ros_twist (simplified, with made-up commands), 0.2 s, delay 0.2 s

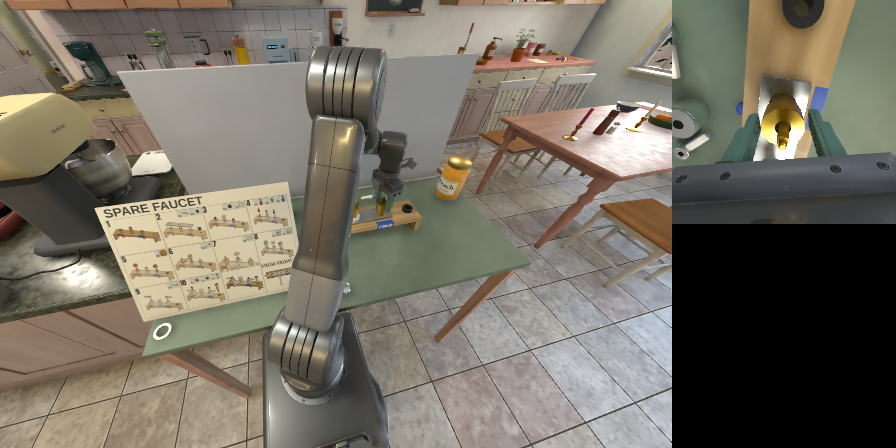R 475 -333 127, 0 0 -100, -97 -26 0, 51. Base. Head -14 46. Camera -90 -21 662, 68 -16 -72, -24 -97 0

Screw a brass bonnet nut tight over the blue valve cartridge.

twist: {linear: {x: 0.002, y: 0.000, z: 0.001}, angular: {x: 0.00, y: 0.01, z: 0.02}}
gripper: {position: 0.011}
cmd_vel: {linear: {x: 0.000, y: 0.000}, angular: {z: 0.00}}
head: {pan: 0.00, tilt: 0.00}
